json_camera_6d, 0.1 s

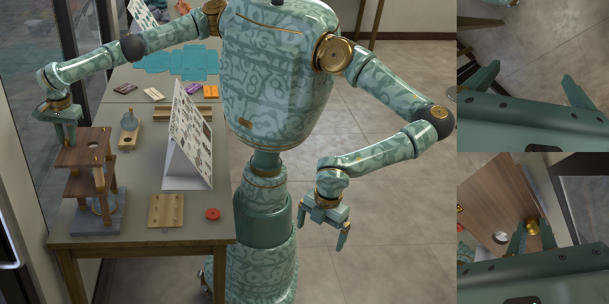R -498 -37 1312, -3 82 57, -98 -12 13, 24. L 244 220 1130, -3 82 58, 74 40 -53, 110. Base. Camera 1051, 3 -82 -58
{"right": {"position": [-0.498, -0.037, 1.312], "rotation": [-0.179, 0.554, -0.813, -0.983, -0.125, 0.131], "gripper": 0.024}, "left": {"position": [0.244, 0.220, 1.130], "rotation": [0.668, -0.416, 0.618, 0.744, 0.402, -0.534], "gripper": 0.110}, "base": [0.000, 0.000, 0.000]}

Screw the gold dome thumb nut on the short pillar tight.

{"right": {"position": [-0.499, -0.033, 1.315], "rotation": [-0.293, 0.538, -0.790, -0.956, -0.188, 0.227], "gripper": 0.000}, "left": {"position": [0.243, 0.221, 1.130], "rotation": [0.668, -0.415, 0.618, 0.744, 0.402, -0.534], "gripper": 0.110}, "base": [0.000, 0.000, 0.000]}
